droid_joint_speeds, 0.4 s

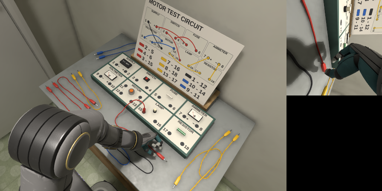R joints -22 30 -1 134 74 -47 -75, 428 -17 35, 1 -67 -74, 100 1 0, 13, tips 13 21 104, 13 57 105, 6 37 62. Torso joints 541. Base. Camera 220 -93 744, 42 33 -84, 67 -74 4

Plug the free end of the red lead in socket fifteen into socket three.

[0.05, 0.18, -0.04, -0.02, -0.24, -0.01, 0.23, 0.93, 0.000, 0.013, 0.000, 0.000, -0.012, 0.000, 0.000, 0.000, 0.000, 0.000, 0.000, 0.000, 0.000]
